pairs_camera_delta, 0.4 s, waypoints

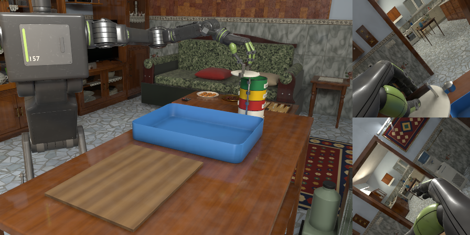R -469 -165 699, 96 -19 19, 24 25 -94, 96, tips 15 -12 123, 21 106 124, 4 106 125, -13 107 122, -28 104 102. L 281 -221 1232, 33 94 6, -76 23 60, 11, tips 15 -33 124, 21 -59 126, 4 -58 125, -13 -56 122, -27 -54 109. Base. Camera 459, 2 -95 -32

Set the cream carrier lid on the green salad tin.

R: position x=+0 y=+0 z=+0 rotation rx=+0.1 ry=+0.0 rz=+0.0 | L: position x=+45 y=-29 z=+84 rotation rx=+0.2 ry=+0.0 rz=-0.1 grip=-11 thumb thumb_x=+0 thumb_y=-17 thumb_z=-5 index index_x=+0 index_y=+9 index_z=-4 middle middle_x=+0 middle_y=+4 middle_z=-2 ring ring_x=+0 ring_y=+2 ring_z=-1 little little_x=-1 little_y=-1 little_z=+0 | base forward=+0 left=+0 turn_left=+0.0
